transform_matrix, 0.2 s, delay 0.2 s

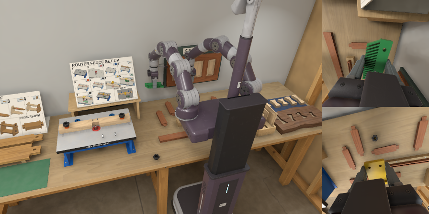R 500 6 262, 0 1 -100, -1 -100 -1, 53. L 553 246 263, 1 0 -100, 99 -13 1, 57. Base. Camera -889 621 1173, 77 -23 -60, -28 -96 1
right matrix: 1.000 -0.008 0.001 0.500 -0.008 -1.000 0.009 0.006 0.001 -0.009 -1.000 0.262; gripper: 0.053
left matrix: 0.134 0.991 0.009 0.553 0.991 -0.134 0.002 0.246 0.003 0.008 -1.000 0.263; gripper: 0.057
base: 0.000 0.000 0.000

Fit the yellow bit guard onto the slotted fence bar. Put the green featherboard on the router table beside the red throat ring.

right matrix: 1.000 -0.008 0.000 0.501 -0.008 -1.000 0.009 0.005 0.000 -0.009 -1.000 0.262; gripper: 0.043
left matrix: 0.134 0.991 0.007 0.554 0.991 -0.134 0.002 0.246 0.003 0.007 -1.000 0.262; gripper: 0.047
base: -0.108 0.000 -0.005
